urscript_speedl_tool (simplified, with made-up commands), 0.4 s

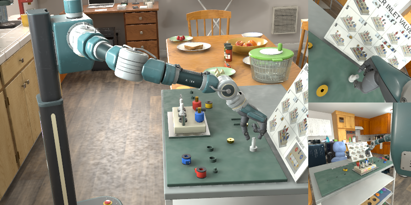R 316 679 1365, 0 100 1, 100 0 3, 14, tips 15 26 124, 15 67 125, 6 44 74, -10 40 66, -21 39 59. Base. Camera 1548, -2 36 93, 100 5 0

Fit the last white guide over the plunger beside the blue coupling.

speedl(in_tool([0.000, 0.000, 0.022, 0.00, 0.00, 0.00]), a=5)
rq_move(216)
set_thumb([0.000, 0.000, 0.000])
set_index([0.000, 0.000, 0.000])
set_middle([0.000, 0.000, 0.000])
set_ring([0.000, 0.000, 0.000])
set_little([0.000, 0.000, 0.000])
set_base([0.000, 0.000, 0.000])
